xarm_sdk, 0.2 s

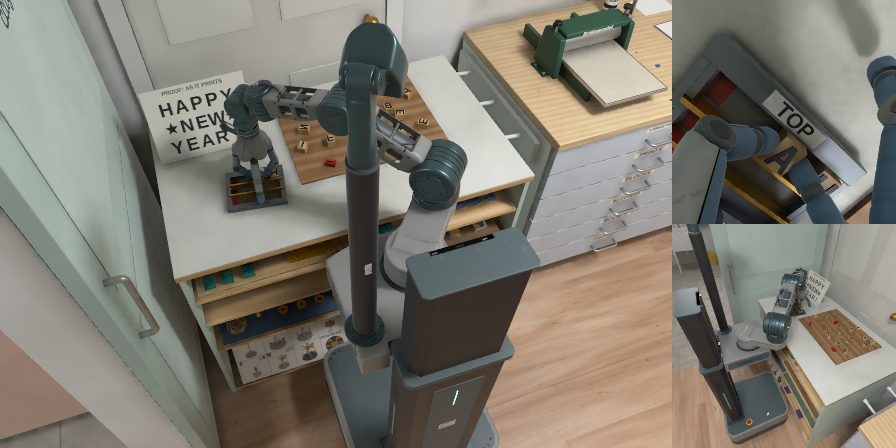R 533 283 28, -1 -1 -100, -14 -99 1, 18, tips 0 -19 156, 97 0 155, 0 18 157, -98 0 156. Base. Camera -624 350 1206, 60 -15 -78, -30 -95 -5
arm.set_servo_cartesian([532.8, 282.7, 28.4, 179.6, 0.4, -7.9])
arm.set_gripper_position(96)
arm.move_thumb(0.0, -18.9, 156.4)
arm.move_index(97.0, 0.0, 155.4)
arm.move_middle(0.0, 18.3, 156.9)
arm.move_ring(-98.0, 0.0, 155.8)
base.move(0.0, 0.0, 0.0)

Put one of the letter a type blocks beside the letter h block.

arm.set_servo_cartesian([534.5, 285.8, 32.5, 173.8, -0.1, -7.5])
arm.set_gripper_position(93)
arm.move_thumb(0.0, -19.4, 156.4)
arm.move_index(97.1, 0.0, 155.3)
arm.move_middle(0.0, 19.9, 156.9)
arm.move_ring(-97.2, 0.0, 156.2)
